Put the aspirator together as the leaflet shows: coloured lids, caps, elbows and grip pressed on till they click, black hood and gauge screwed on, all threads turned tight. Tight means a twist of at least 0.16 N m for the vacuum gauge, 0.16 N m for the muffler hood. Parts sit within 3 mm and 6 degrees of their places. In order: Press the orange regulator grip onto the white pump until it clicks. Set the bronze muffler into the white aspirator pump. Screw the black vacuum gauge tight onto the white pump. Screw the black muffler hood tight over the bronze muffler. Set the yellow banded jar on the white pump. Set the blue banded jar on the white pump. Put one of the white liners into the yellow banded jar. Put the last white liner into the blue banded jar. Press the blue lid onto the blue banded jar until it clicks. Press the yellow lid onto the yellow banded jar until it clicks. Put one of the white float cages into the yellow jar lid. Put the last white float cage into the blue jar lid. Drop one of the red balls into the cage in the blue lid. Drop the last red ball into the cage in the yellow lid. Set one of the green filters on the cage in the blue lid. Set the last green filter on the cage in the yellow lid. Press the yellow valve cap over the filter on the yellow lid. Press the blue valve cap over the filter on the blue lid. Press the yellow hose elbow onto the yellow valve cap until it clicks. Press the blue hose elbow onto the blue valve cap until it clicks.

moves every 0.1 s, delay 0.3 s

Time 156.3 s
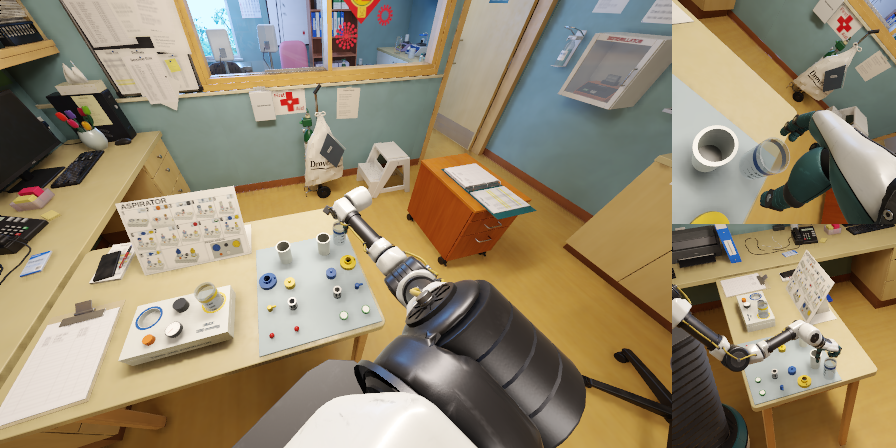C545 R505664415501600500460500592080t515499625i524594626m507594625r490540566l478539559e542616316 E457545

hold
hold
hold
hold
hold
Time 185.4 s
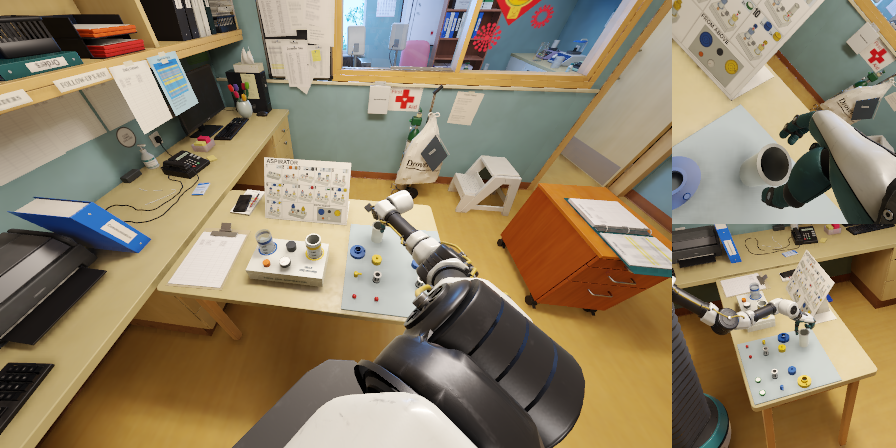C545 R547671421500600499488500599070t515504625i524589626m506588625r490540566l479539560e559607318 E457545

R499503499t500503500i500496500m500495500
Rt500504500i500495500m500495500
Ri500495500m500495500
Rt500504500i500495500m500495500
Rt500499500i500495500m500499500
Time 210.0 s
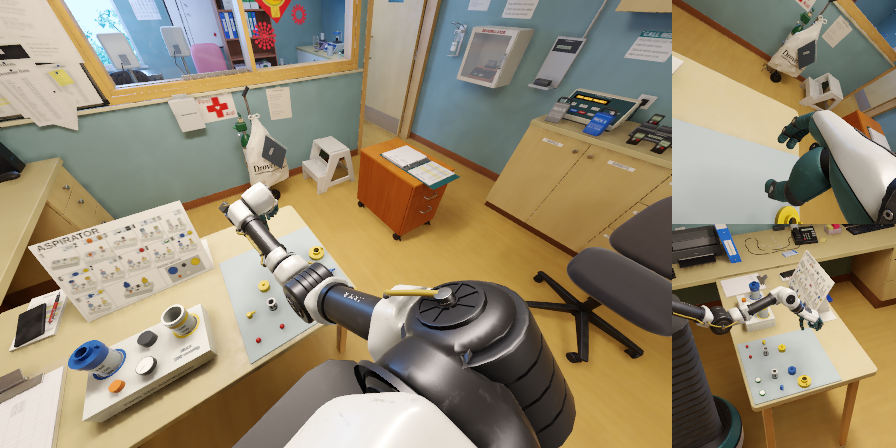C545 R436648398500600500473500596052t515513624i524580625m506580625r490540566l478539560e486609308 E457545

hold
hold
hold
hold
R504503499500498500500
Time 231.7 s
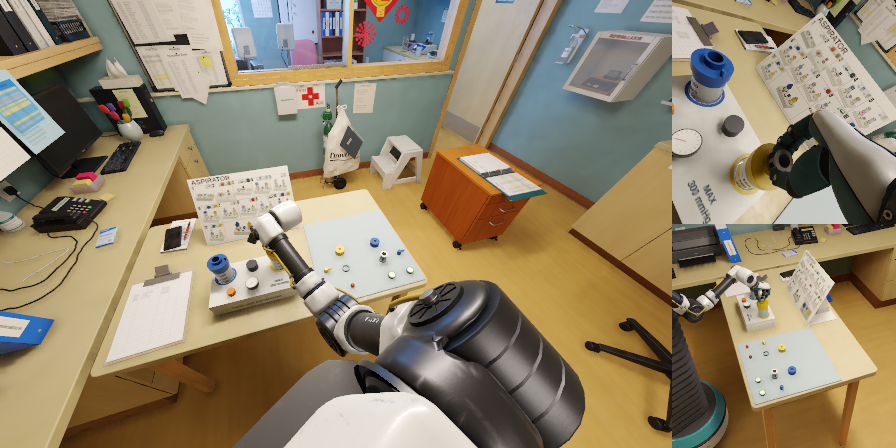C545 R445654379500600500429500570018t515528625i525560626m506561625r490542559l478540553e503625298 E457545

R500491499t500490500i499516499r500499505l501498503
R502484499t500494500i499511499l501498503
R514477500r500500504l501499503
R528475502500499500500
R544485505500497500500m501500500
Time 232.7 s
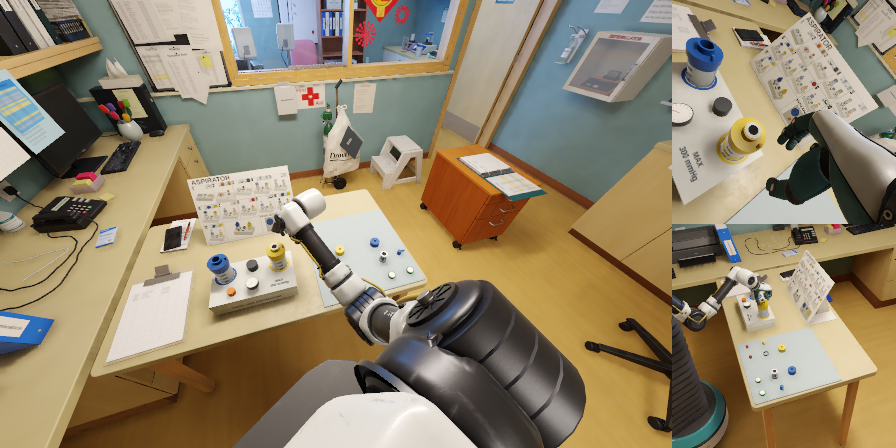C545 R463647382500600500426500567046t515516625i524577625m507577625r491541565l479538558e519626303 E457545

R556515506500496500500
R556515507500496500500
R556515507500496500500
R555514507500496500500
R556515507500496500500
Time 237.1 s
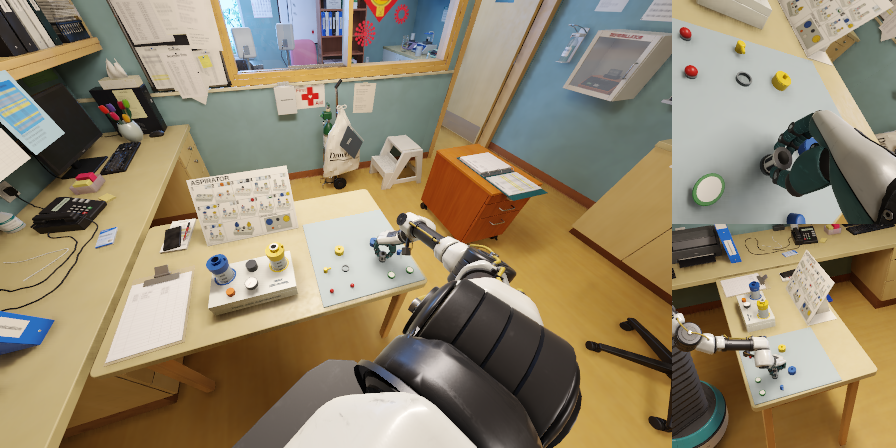C545 R549689393500600500413500550018t515531624i524564626m506562625r490541564l479539558e573602313 E457545

R483465493500499500500
R471463488500498500500
R460466484499497500500
R453471482499497500500
R451474482500497500500t500505499l501500499
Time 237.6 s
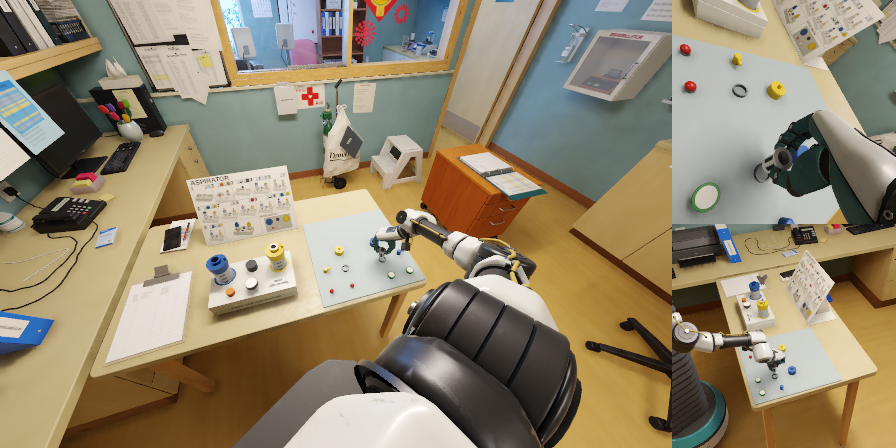C545 R546680392501600500413500549018t515530624i523564625m506562625r490541561l478540555e581595311 E457545

R450477481r500500499
R450479481500498501500
R449480482500497501500
R448481482500497500500
R448482483500497500500
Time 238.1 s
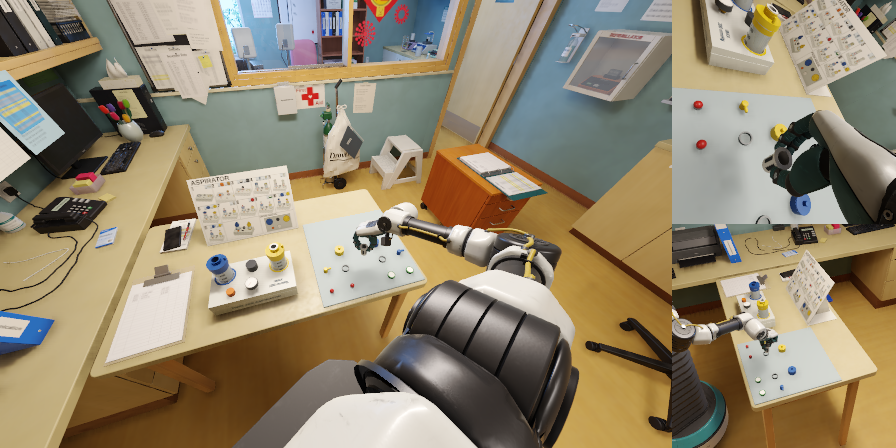C545 R527667385501600500411501545018t515530624i523564625m506562625r490541561l478540555e586589311 E457545

R447482484
R447483485500497500500
R447484486500497500500
R446485486500497500500
R445485487500497500500
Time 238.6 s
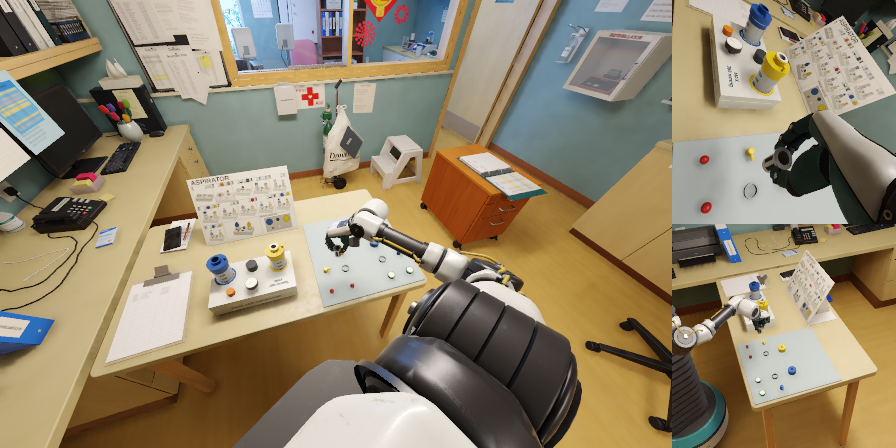C545 R499657376500600500409500541018t515530624i523564625m506562625r490541560l479540554e574607307 E457545

R445486489500497500500
R446487490500497500500m500497499
R445488491
R445489492500498500500l500500499
R444490493500497500500
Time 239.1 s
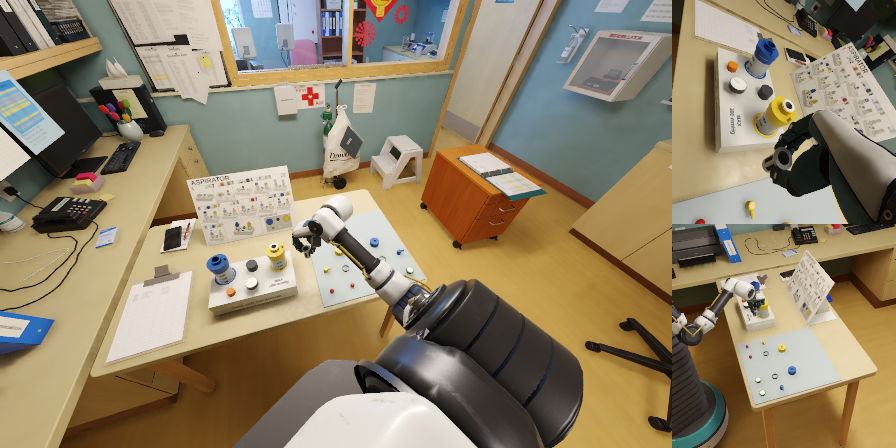C545 R472650370500600500407500536018t515530624i523564625m506562625r490541560l479540554e541625303 E457545

R445490494500497500500
R445491494501497500500
R445492495501497500500
R444493496
R445493497500498500500
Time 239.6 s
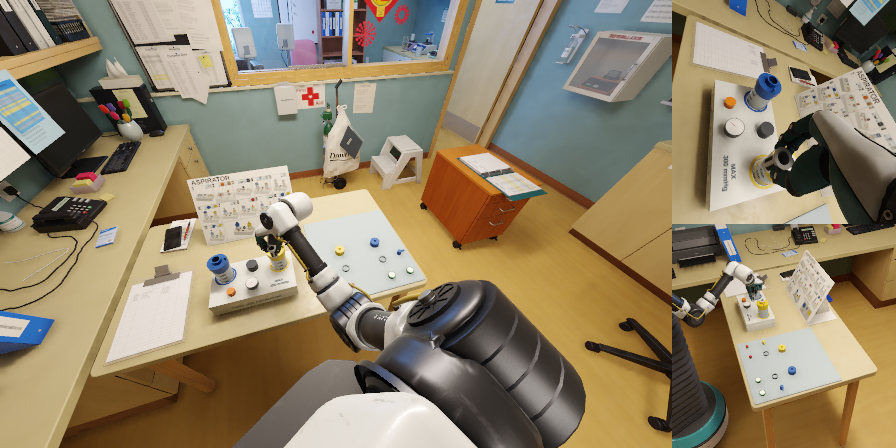C545 R448646367500600499405500532018t515530624i523564625m506562625r490541560l478540554e508625300 E457545

R444494497500497500500
R445495497
R449498497501498501500
R455500497
R468502498
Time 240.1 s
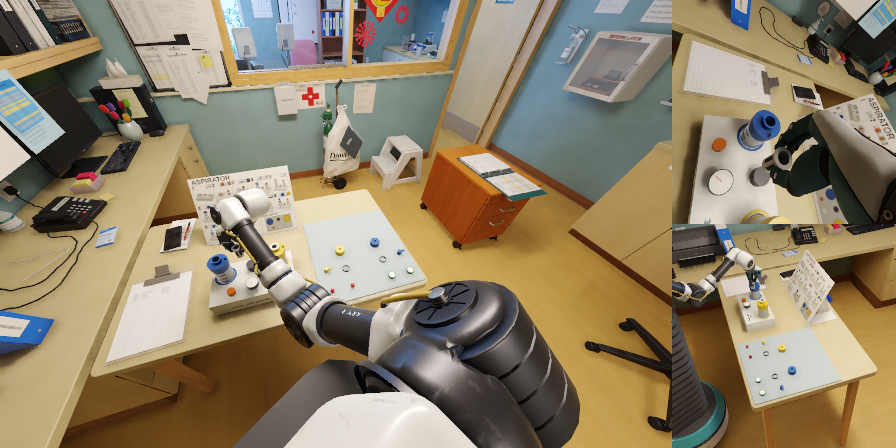C545 R417643366501600499404501527018t515530624i523564625m506562625r490541560l478540554e484614300 E457545

R481504499
R492503499
R498501499
hold
hold
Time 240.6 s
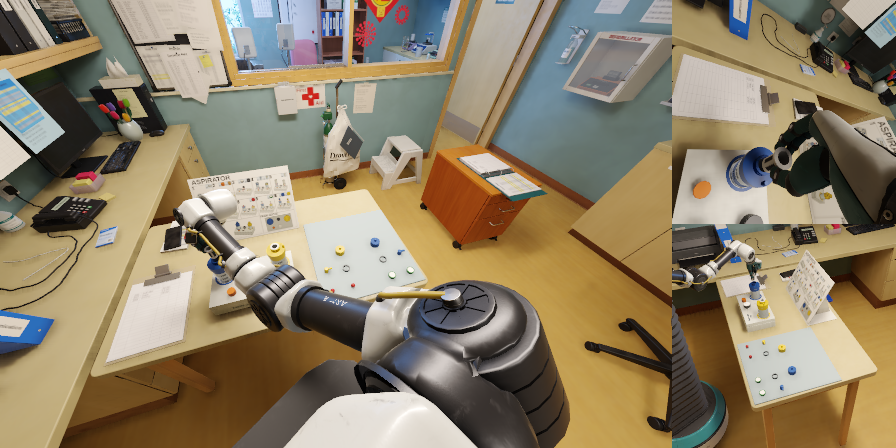C545 R398644366501600499403501525018t515530624i523564625m506562625r490541560l478540554e472601302 E457545

R500498499
hold
R500500500
R501502500t499505499r500501499
R501504501
R501506500
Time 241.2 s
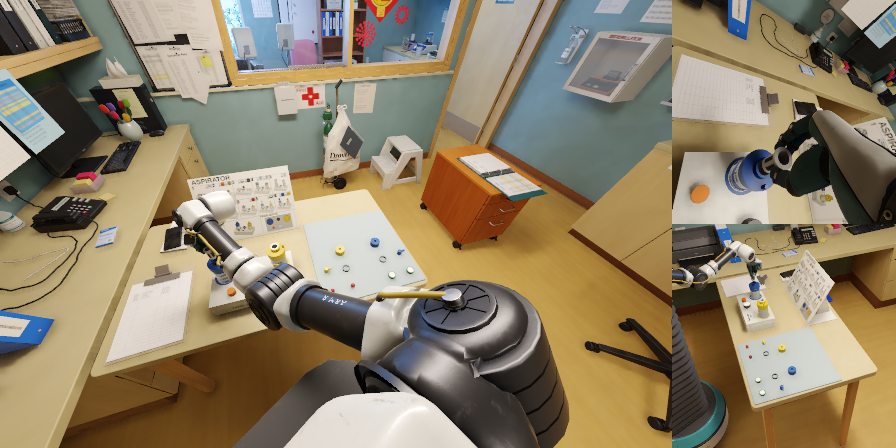C545 R397645366500600500403500525018t515530624i523564625m506562625r490541560l478540554e472600302 E457545

R500506500
R500505499
R500505499
R501507498
R501509497
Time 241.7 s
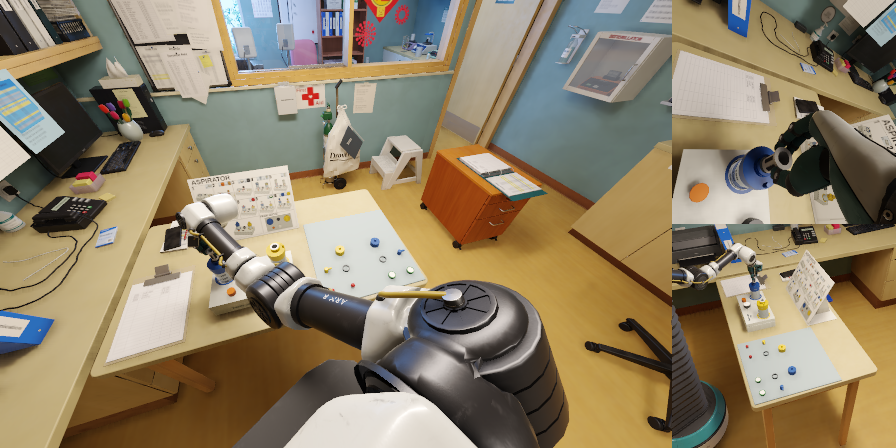C545 R397648367500600500403500526018t514530624i523564625m506562625r490542559l478540554e472600303 E457545

R501511497
R500509498
R501505498
R500501499
hold
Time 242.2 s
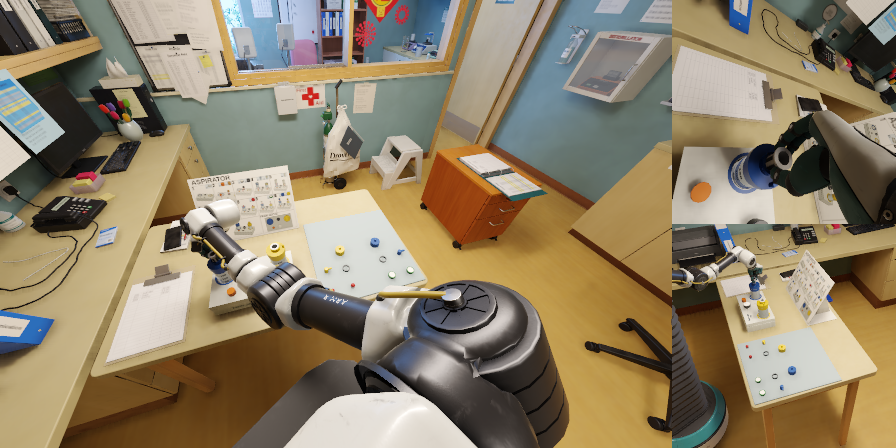C545 R397653367500600500403500525017t514530624i523564625m506562625r490542559l478540554e473601303 E457545

hold
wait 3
R501498498
hold
hold
R501498498
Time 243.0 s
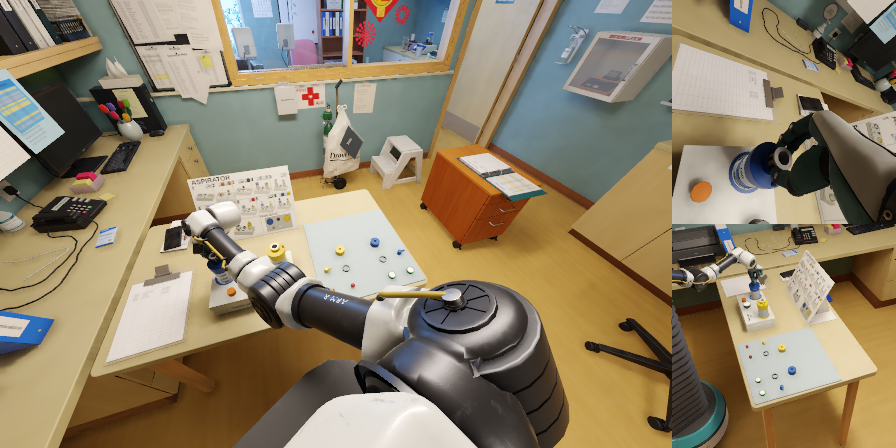C545 R397654367500600500403500526017t514530624i523564625m506562625r490542559l478540554e473601303 E457545

hold
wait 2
Rt500503499i500499499m500498499
Rt500501500i500499500m500499500
R500497498t500498500i500502500m500502500
Rt500496500i500505500m500505500
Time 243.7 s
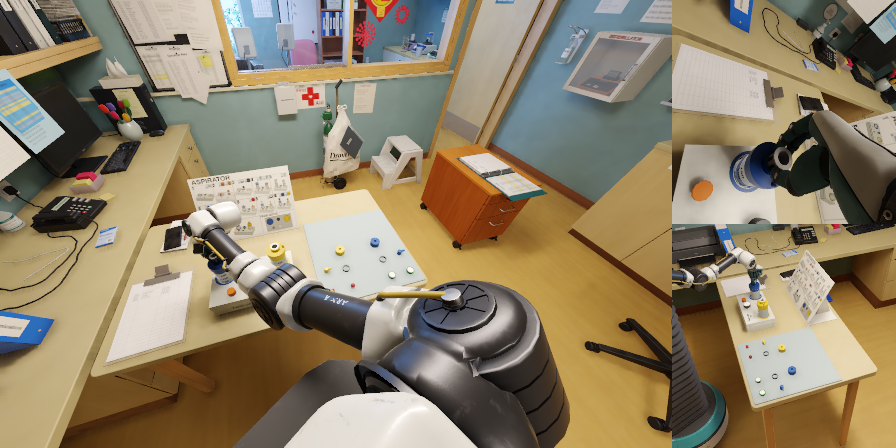C545 R398654367500600500403500525017t514530624i523564625m506562625r490542559l478540554e473601303 E457545

Rt500491500i500510500m500511500r500499502l500500501
R500497499i500508500r500500502l501499503
R500492499t501495500i500504500m500505500r500500502l501498503
R502485499r500500502l501498503
R512476497i500499500r500500502l500500502
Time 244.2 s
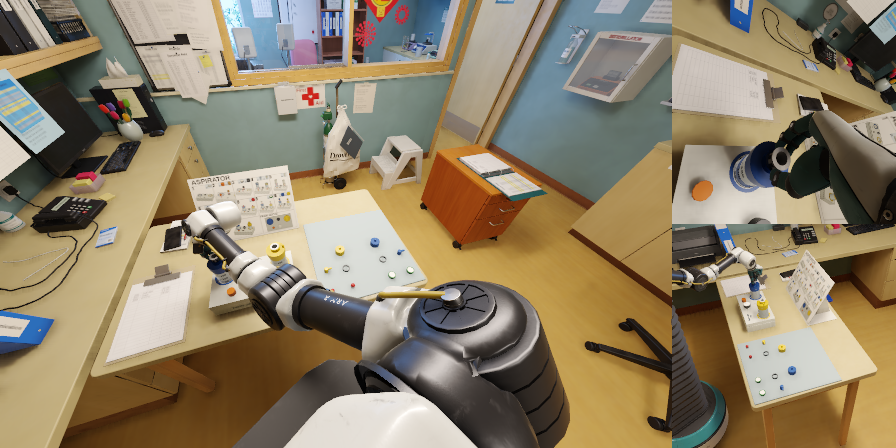C545 R398654366500600500403500526027t514526625i524569625m506567626r490542559l478540554e473601303 E457545

R526472495r500500502l500500502
R542479494r500500502
R553490494r500500502l500500502
R559500494500499499500
R559505494r500499501
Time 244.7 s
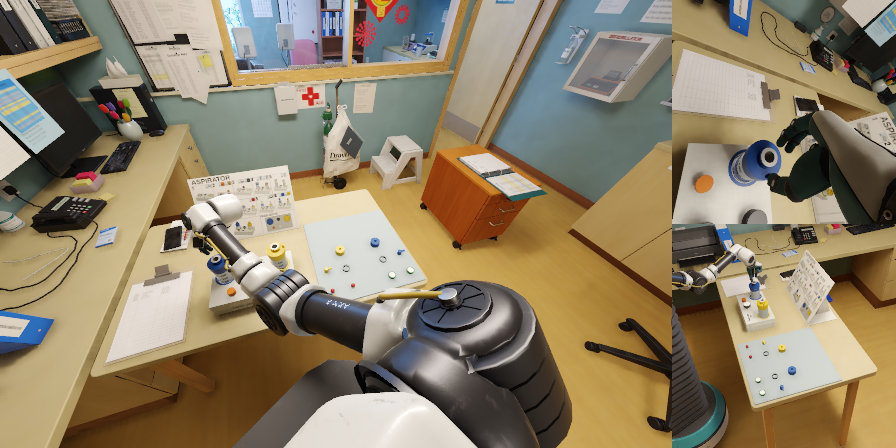C545 R402646366500600500403500526036t515521624i524572625m506572626r490542563l479539558e476606300 E457545

R558509493r500499501
R558511493
R558514493
R557517493
R555520493
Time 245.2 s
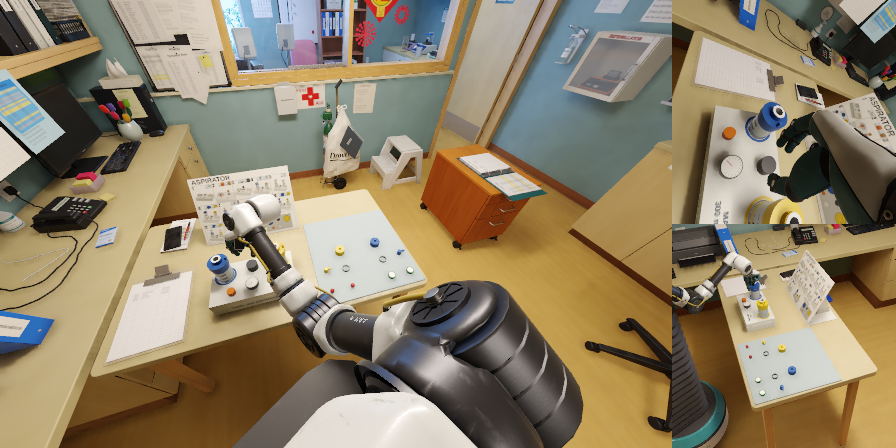C545 R429646363500600501403500525036t515521625i524572625m506572626r490541565l479539560e494622296 E457545

R553522494
R552525494
R551526494
R550528494
R550530494
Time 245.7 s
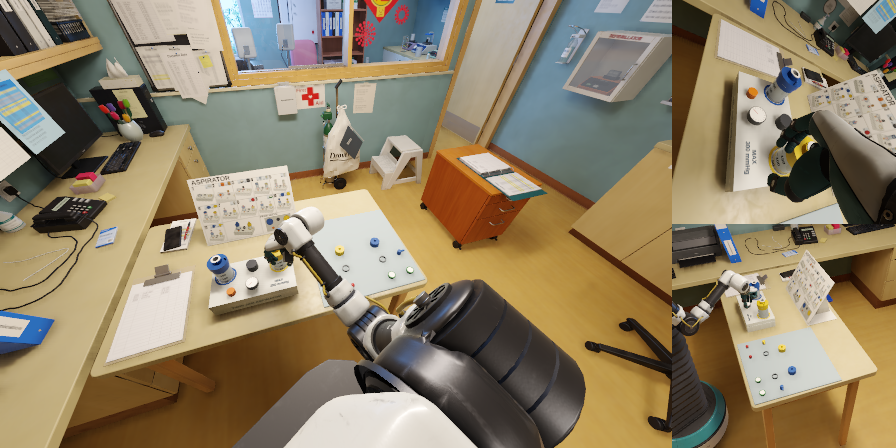C545 R458655360500600500403500525036t515521625i524572625m506572626r490541566l479539560e524631294 E457545

R548532495
R545535495
R539536496
R531536496
R519529498
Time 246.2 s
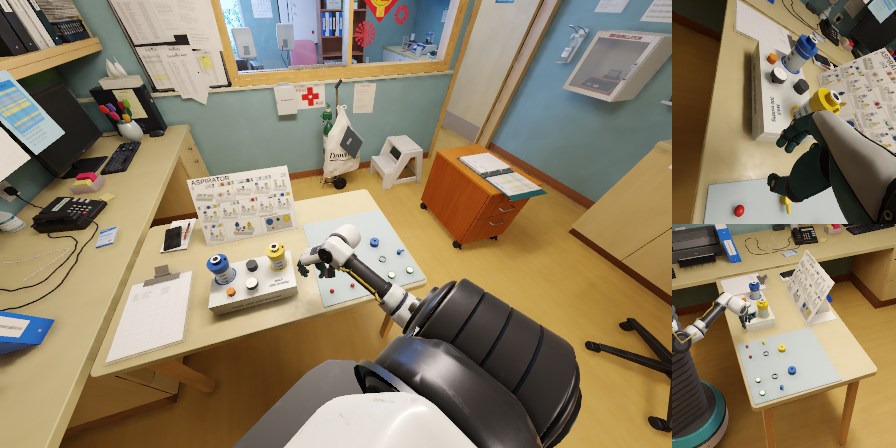C545 R482670357500600500403500525036t515521625i524572625m506572626r490541566l479539560e556627291 E457545

R509520499
R502509499
hold
hold
hold
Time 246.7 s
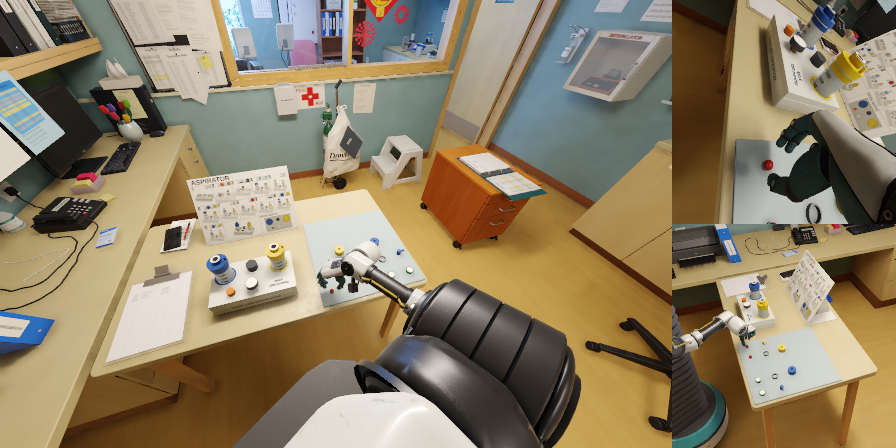C545 R496686356500600500403500525036t515521625i524572625m506572626r490541566l479539560e566623289 E457545

hold
R499499500
R498499501
hold
R498499500
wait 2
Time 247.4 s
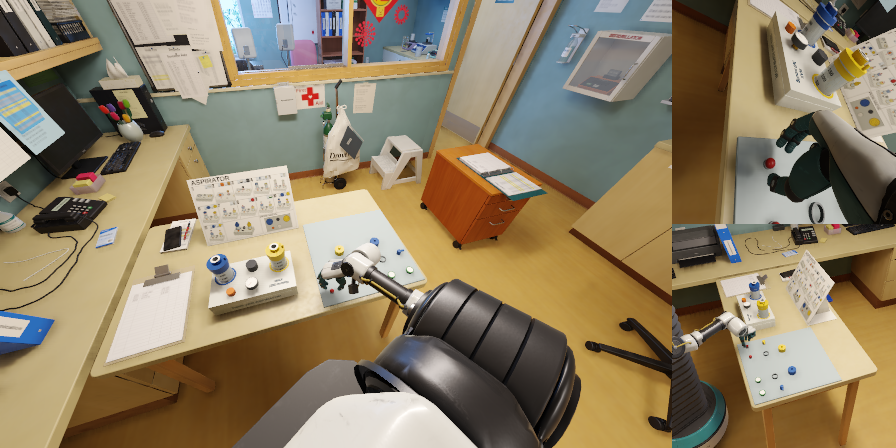C545 R496687356500600500403500525036t515521625i524572625m506572626r490541566l479539560e565623288 E457545

hold
R499503499t500505500i500496500m500494500
R498507499
R498511499t500505500i500496500m500494500
R498512499t500505500i500496500m500494500
R499512499t500504500i500496500m500494500
R499510499t500505500i500496500m500494500
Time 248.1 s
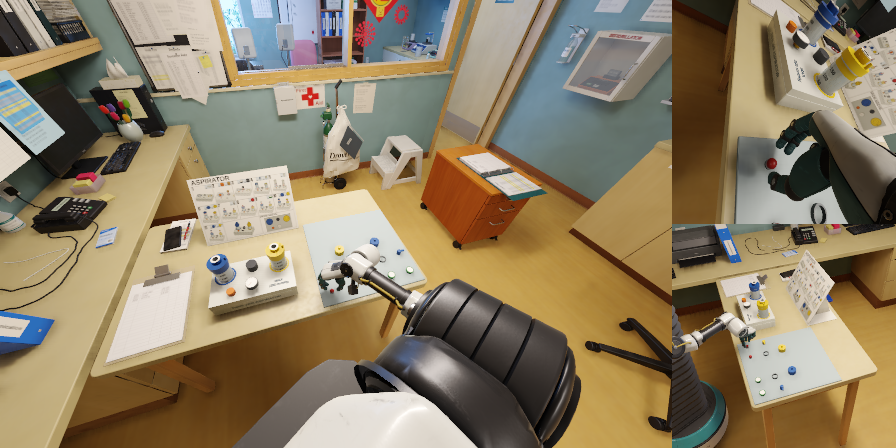C545 R496689356500600500403500525029t515524625i524569625m506568626r490541566l479539560e564624288 E457545

R499506500t500504500i500495500m500494500
Rt500504500i500496500m500494500
Rt500505500i500495500m500497500
Rt499500500i500495500m500500499
Ri500495500
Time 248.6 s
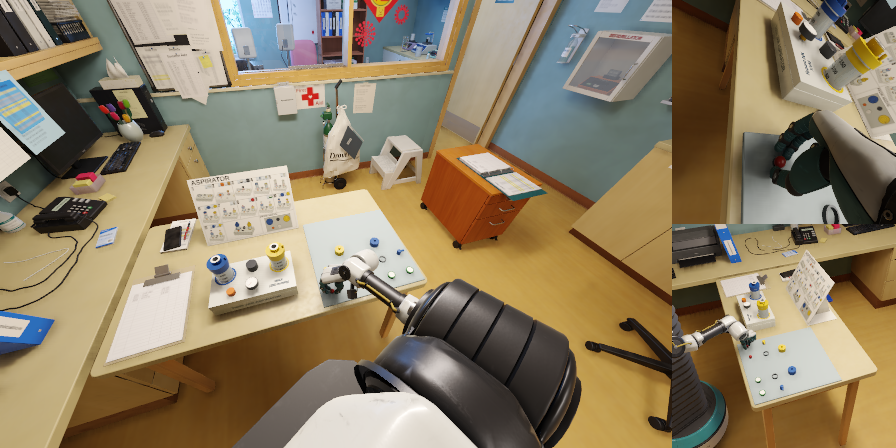C545 R496695356500600500403500525016t515531625i524564625m506560626r490541566l479539560e561626287 E457545

Ri500495500
Ri500495500
Rt500504499i500499499m500499499
Rt501508498i499499499m500497499r500500499l500501498
R500497500r500500497
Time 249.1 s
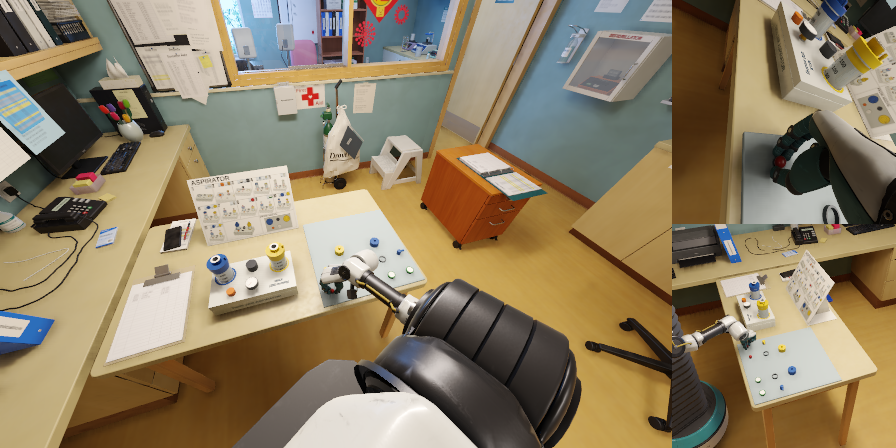C545 R496695356500600500403500525012t515531625i524557626m506559626r490541566l479539560e561626287 E457545

R500492500l501500497
R498485500t501505499i500497499r500500497l501500498
R491473500l500501498
R483463500r500501498
R471458502
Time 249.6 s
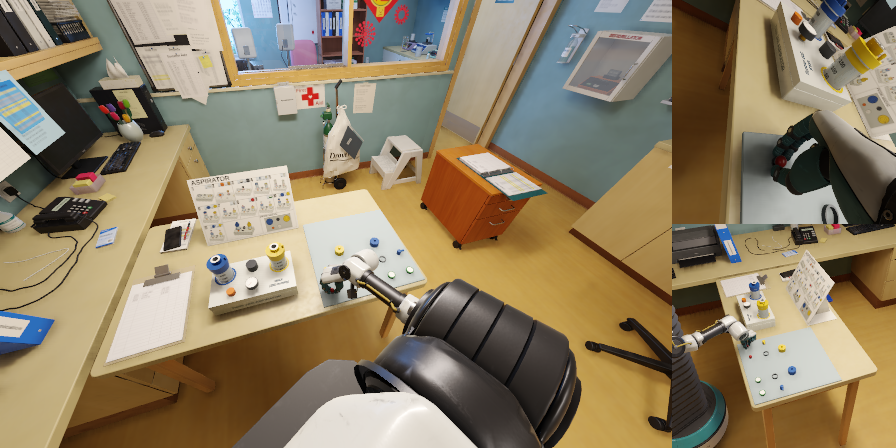C545 R496694356500600500403500525010t515533624i523557625m507559625r490541563l478540558e561626287 E457545

R461460503
R454463504
R451466504
R451469504
R450470504
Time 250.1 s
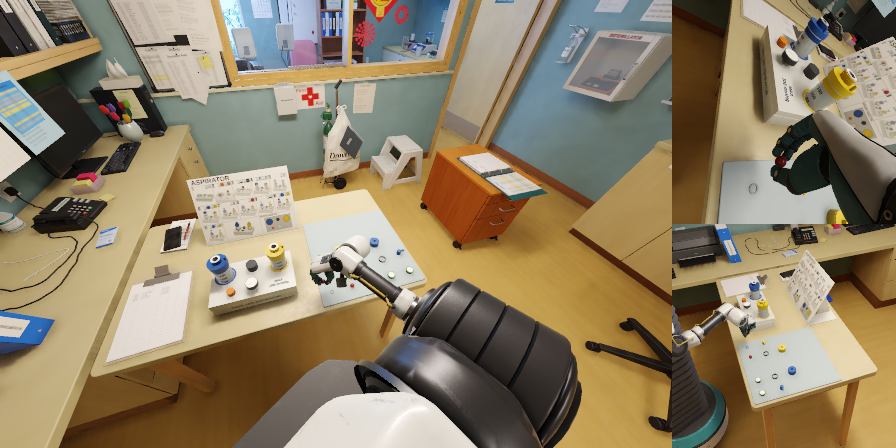C545 R486678357500600500403500525010t515532625i524556625m507559625r490541561l478540556e557627290 E457545

R449472503
R448474504
R447476504
R447478504
R445480503
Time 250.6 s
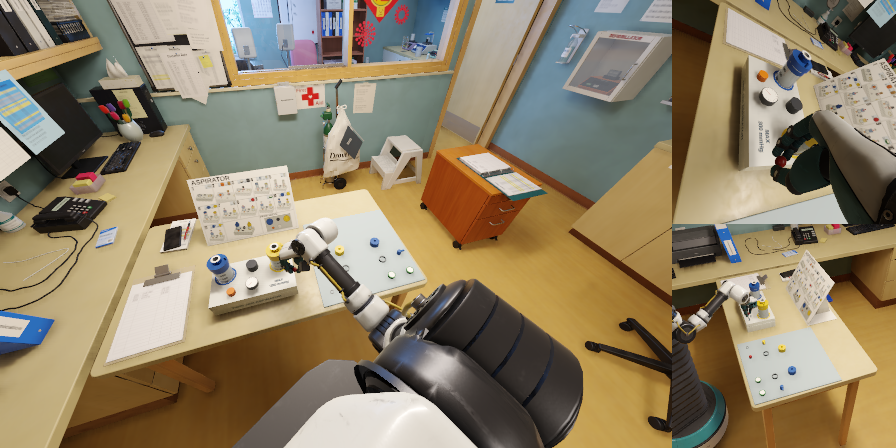C545 R462662359500600500403500525010t515532625i524556625m507559625r490541561l478540556e529632292 E457545

R444483504
R444486504
R445489504t500506498m500496498r500500499l501500499
R444490503501501501500t500507498i499497499
R444492503
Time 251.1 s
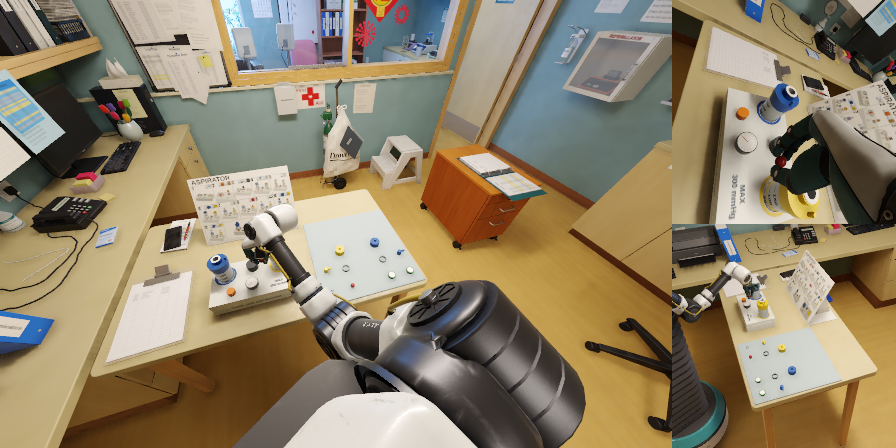C545 R434653362501600500403501525010t515532625i524556625m507559625r490541561l478540556e499625295 E457545

R448494503r500500499l500500499
R453497503
R466501502
R480504501
R492503500
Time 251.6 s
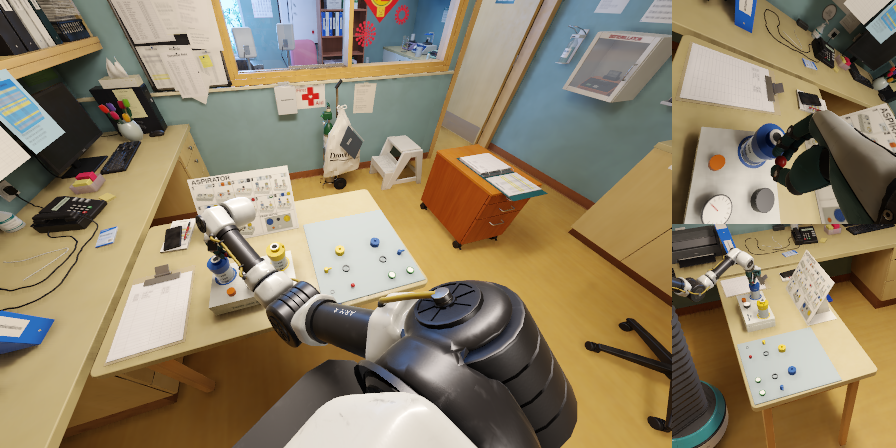C545 R407649365501600500403501525010t515533624i524556625m507559625r490541560l479540554e478609299 E457545

Rt500505499m499497499
Ri499498499
hold
Rr500500501l500500501
hold
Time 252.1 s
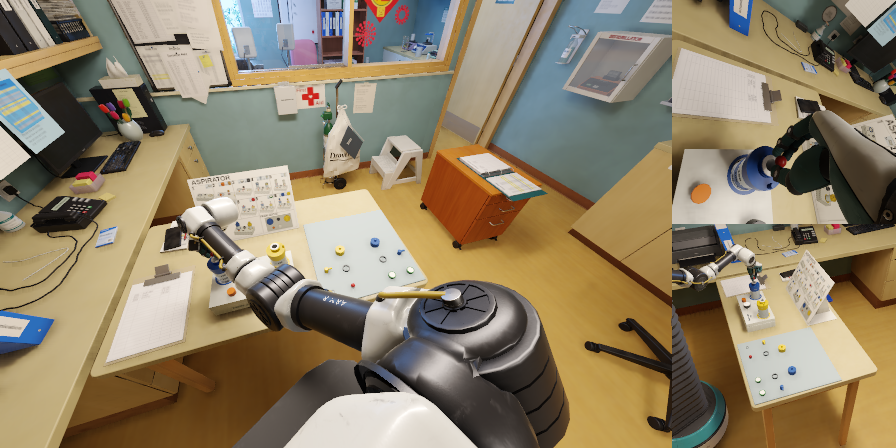C545 R397650366500600500403500525010t515533624i524556625m507559625r490541559l478540554e473601302 E457545

hold
R501499498
hold
hold
hold
R500500498
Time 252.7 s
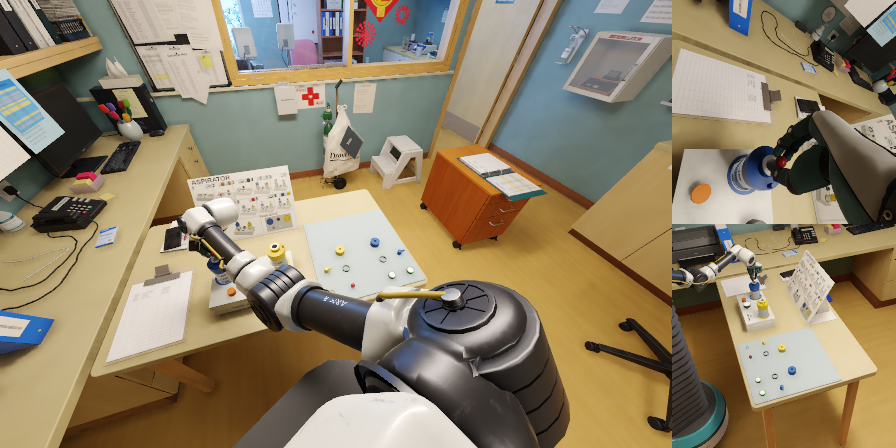C545 R397650366500600500403500526010t515532625i523556625m506559625r490541560l478540555e473601302 E457545

R500502498
R500504497
R500505498500499500500
R500505498
R500503499500500500500
Rt499505499
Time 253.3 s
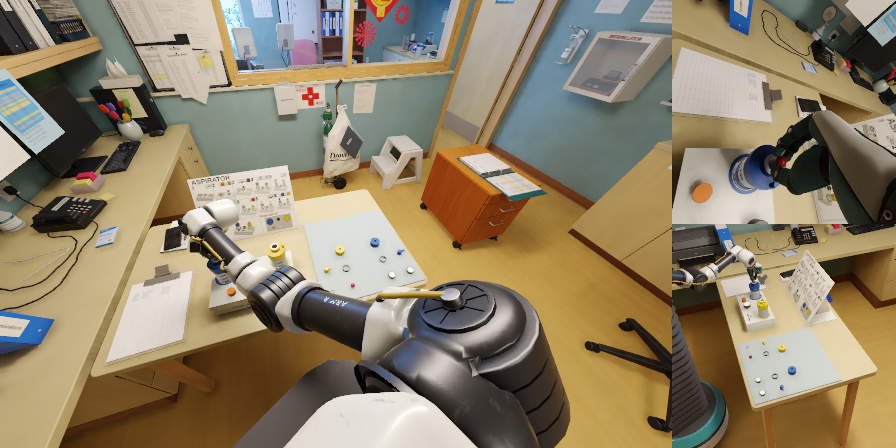C545 R397651366500600500403500526010t515532625i523556625m506559625r490541560l478540555e473602302 E457545

hold
hold
hold
Rt500504499m500498499
Rt500501500i500499500m500499500
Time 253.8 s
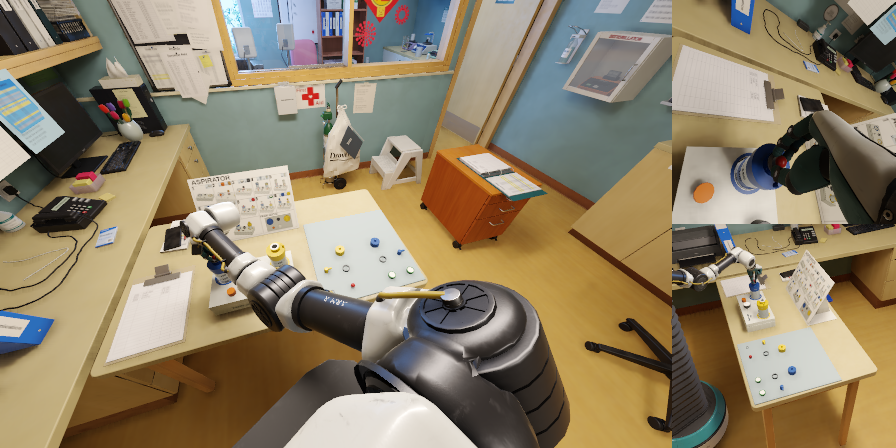C545 R397654366500600500403500525010t514532625i523556625m506559625r490541560l478540555e473601302 E457545

Rt500499500i500501500m500501500
Rt500497500i500503500m500503500
Rt500495500i500506500m500505500
Rt500495500i500509500m500507500r500500502l500500502
Rt501498500i500507500m500505500l501499503
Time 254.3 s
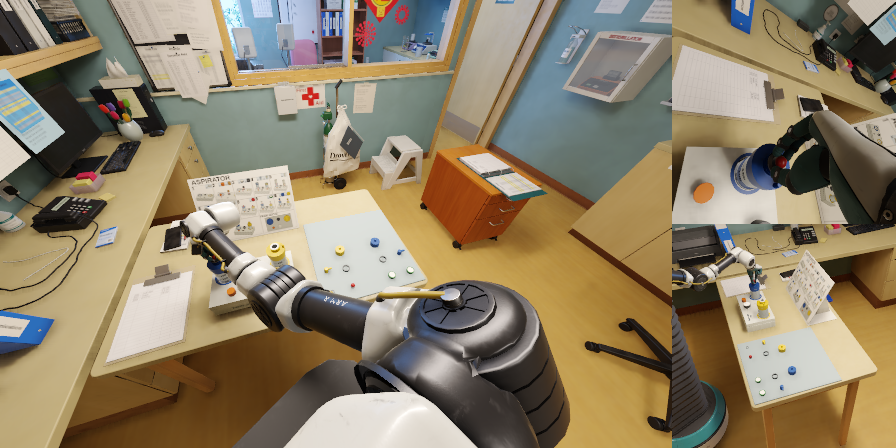C545 R397654366500600500403500525012t514531625i523557625m506560625r490541560l478540555e473601302 E457545

Rm500502500r500500503
Rl501499503
Rr500500502l500500502
Rr500500502
Rl500500501
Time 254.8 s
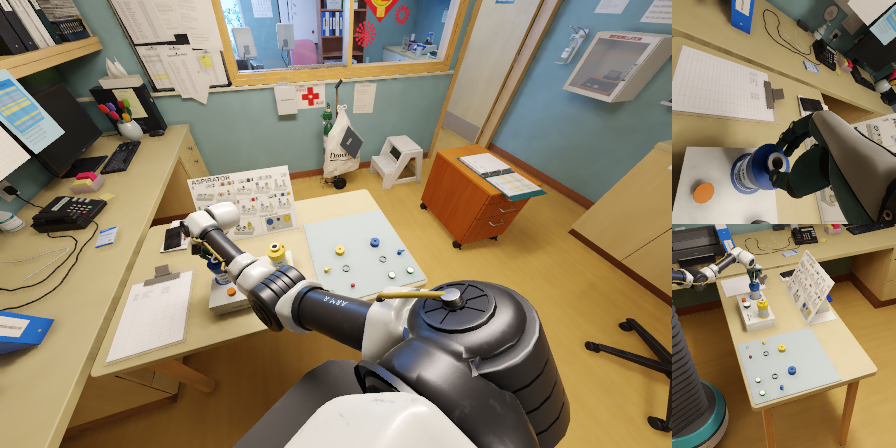C545 R397654366500600500403500525024t515527625i523566625m506566625r490541563l479540558e473601302 E457545

Rr500499501
hold
Rt500494500i500507501m500507500
hold
R500494498i500506500
R500488498
R506480498
R517474498
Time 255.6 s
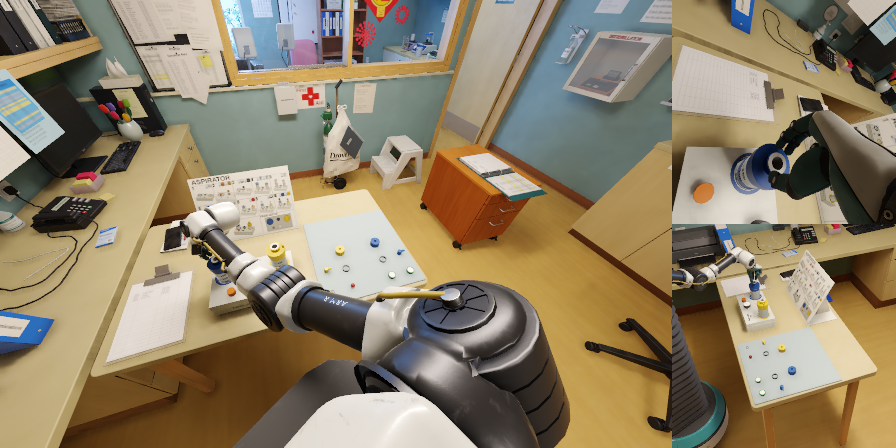C545 R397654366500600500403500525033t515523625i523571626m506571625r490540566l479539560e473601302 E457545

R532475498
R546483498
R555493497
R558500498
R557504497
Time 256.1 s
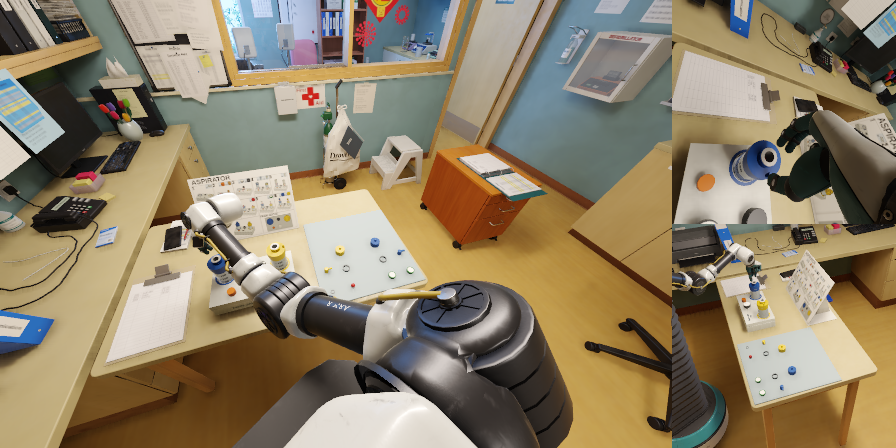C545 R403645365500600500403500525037t515521625i523573625m506573625r490540566l479539560e476607300 E457545

R556506498
R556508497
R556509498
R556512497
R555513498
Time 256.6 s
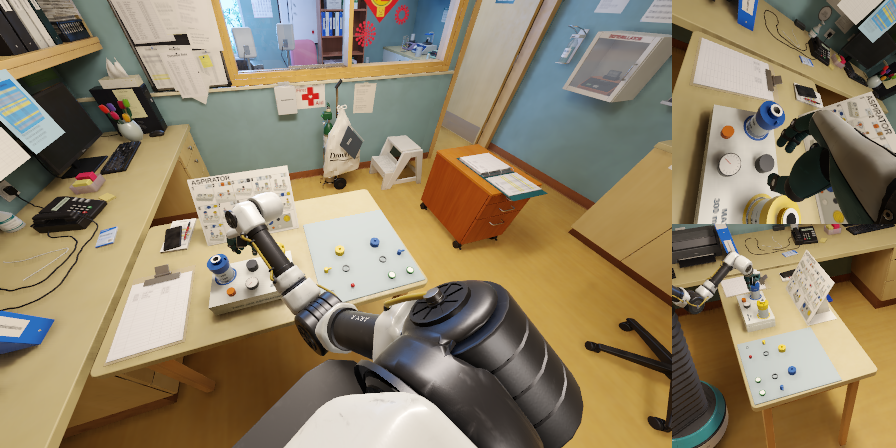C545 R428644364499600501403499525037t515521625i523573625m506573625r490540566l479539560e495622297 E457545

R554516497
R553517497
R552518497
R552519498
R552521498
